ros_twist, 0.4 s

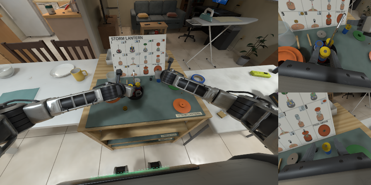R 617 -217 906, 84 -11 -53, -12 -99 0, 59. L 506 4 905, 68 -40 -62, -50 -87 0, 32. Base. Head -6 51. Camera 116 -8 1327, 63 -7 -78, -11 -99 0

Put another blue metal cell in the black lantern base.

right_twist: {linear: {x: 0.000, y: 0.000, z: 0.000}, angular: {x: 0.00, y: 0.00, z: 0.00}}
right_gripper: {position: 0.059}
left_twist: {linear: {x: 0.002, y: -0.001, z: -0.040}, angular: {x: 0.00, y: -0.02, z: 0.00}}
left_gripper: {position: 0.000}
cmd_vel: {linear: {x: 0.000, y: 0.000}, angular: {z: 0.000}}
head: {pan: 0.00, tilt: 0.00}
